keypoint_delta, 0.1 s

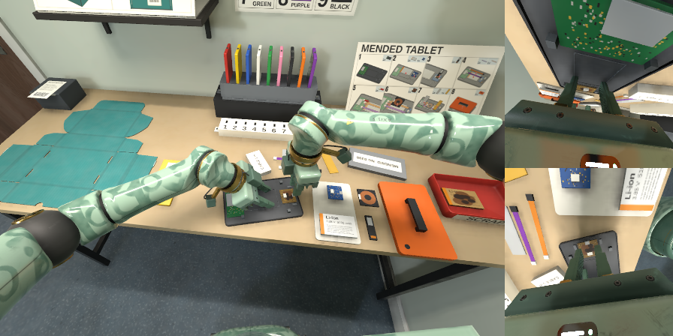R 114 481 320, 0 100 0, 13 0 -99, 22. L 41 517 311, 66 75 10, -14 -1 99, 40. Base. Head -4 52. Camera 536, 0 78 62, 100 0 0

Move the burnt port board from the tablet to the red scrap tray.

R479512501499500500500500501 L502510500496503500496503500 E500500
